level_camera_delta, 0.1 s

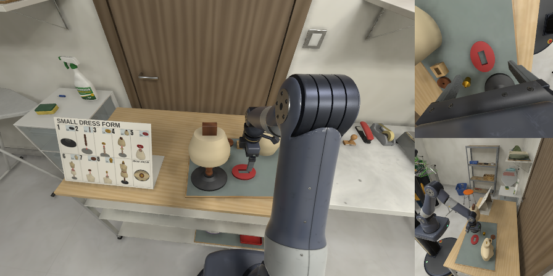R 171 625 486, 0 100 -1, 0 -1 -100, 108. Base. Head 5 46. Camera 1555, 0 72 69, 100 0 0

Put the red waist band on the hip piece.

R503545502500500500500 E500500
